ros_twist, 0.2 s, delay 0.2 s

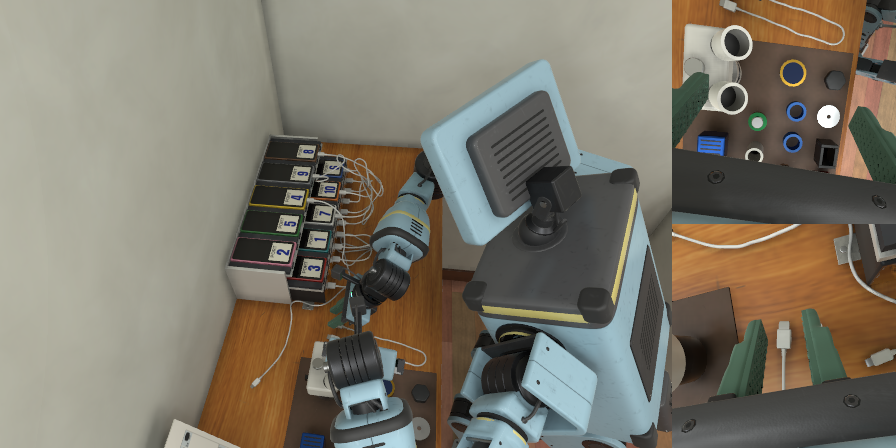R 481 208 90, 52 26 -81, 35 -93 -8, 29. L 335 336 279, 11 -40 -91, -97 -25 0, 110. Base. Camera 181 655 1125, 33 -53 -78, -88 -48 -5

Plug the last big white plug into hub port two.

right_twist: {linear: {x: -0.048, y: 0.072, z: -0.109}, angular: {x: 0.01, y: -0.02, z: 0.00}}
right_gripper: {position: 0.029}
left_twist: {linear: {x: 0.000, y: 0.000, z: 0.000}, angular: {x: 0.00, y: 0.00, z: 0.00}}
left_gripper: {position: 0.110}
cmd_vel: {linear: {x: 0.000, y: 0.000}, angular: {z: 0.00}}
